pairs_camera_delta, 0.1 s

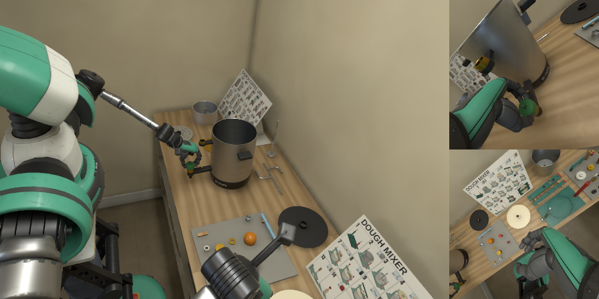R 36 239 604, -23 -3 97, 58 80 16, 30, tips 15 24 125, 24 69 125, 6 69 125, -10 40 66, -22 39 60. L -152 65 1335, -8 76 64, -88 25 -40, 32, tips 15 -21 124, 24 -68 125, 6 -69 125, -10 -42 56, -22 -42 51. Base. Camera 1034, 6 -77 -64

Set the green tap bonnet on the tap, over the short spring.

R: position x=+1 y=+0 z=+0 grip=-1 thumb thumb_x=+0 thumb_y=+0 thumb_z=+0 index index_x=+0 index_y=+0 index_z=+0 middle middle_x=+0 middle_y=+0 middle_z=+0 ring ring_x=+0 ring_y=+0 ring_z=-1 little little_x=+0 little_y=+0 little_z=+0 | L: position x=-1 y=+2 z=+1 rotation rx=-1.7 ry=+15.7 rz=+13.1 grip=-15 thumb thumb_x=+2 thumb_y=-17 thumb_z=-4 index index_x=-1 index_y=+7 index_z=-2 middle middle_x=+0 middle_y=+9 middle_z=-3 ring ring_x=+0 ring_y=+0 ring_z=+0 little little_x=+0 little_y=+0 little_z=+0
